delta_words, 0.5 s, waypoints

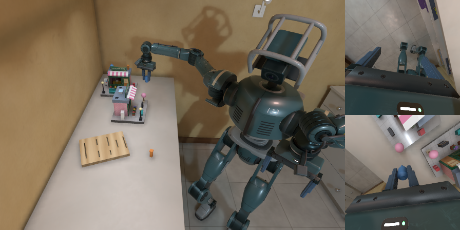R -122 668 1262, 0 100 0, -93 0 36, 25. L 371 514 391, 0 100 0, -73 0 68, 110. Base. Camera 1624, 5 60 80, 100 -7 0

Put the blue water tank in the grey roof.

R left 114 up 54 near 141 cw 17 close 5
